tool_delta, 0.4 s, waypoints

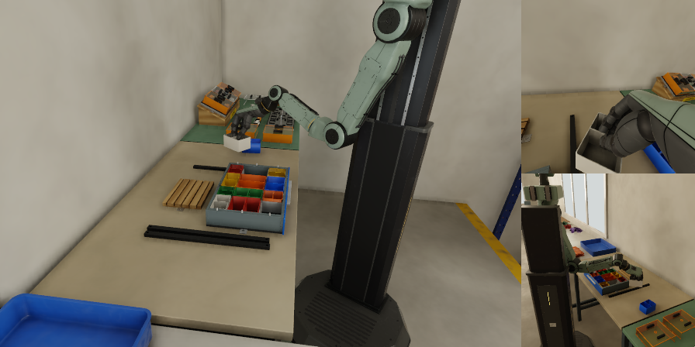R -83 505 1431, -32 91 -26, -72 -5 70, 0, tips 19 48 148, 31 65 150, 8 65 150, -13 51 68. Base. Camera 653, 2 43 90, 100 -4 0

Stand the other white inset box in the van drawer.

R542372514522504452500t502515495i499493498m499493496r500499501 B500500500
